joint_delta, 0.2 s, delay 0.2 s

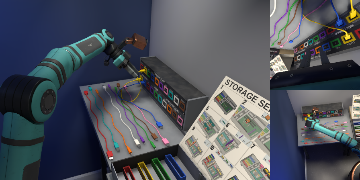R joints -2 23 72 -45 83 90, 905 -131 163, 9 -70 -71, 99 12 1, 29. Camera -97 -401 641, 85 23 -48, 27 -96 2

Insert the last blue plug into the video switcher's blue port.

R539494520514611621500
